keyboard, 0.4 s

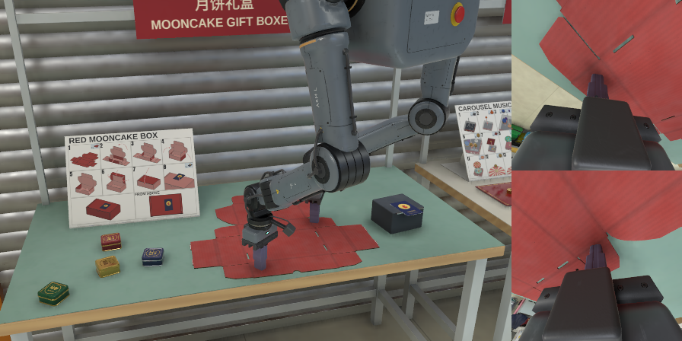R 183 760 1459, 0 100 0, 27 0 96, 0. L 4 760 1190, -1 100 0, 64 0 77, 0. Base. Camera 775, 0 37 93, 100 1 0

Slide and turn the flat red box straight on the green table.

R> a7 r8 w5 q3 L> d11 r4 s6 q3
